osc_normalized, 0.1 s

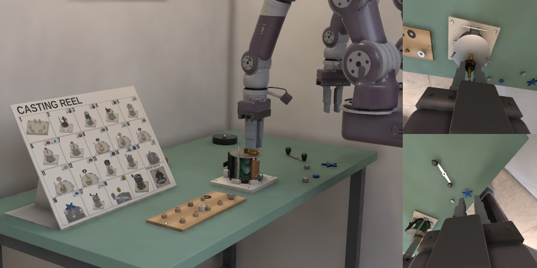R 325 -241 1022, -1 1 -100, -71 -71 0, 23. L 393 131 967, -1 1 -100, 0 -100 -1, 23. Base. Camera -420 1584 1348, 55 -81 -21, -83 -56 1

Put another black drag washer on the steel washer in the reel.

[0.000, 0.000, 0.000, 0.000, 0.000, 0.000, 0.51, 0.001, 0.004, -0.004, 0.000, 0.000, 0.000, 0.57, 0.000, 0.000, 0.000]
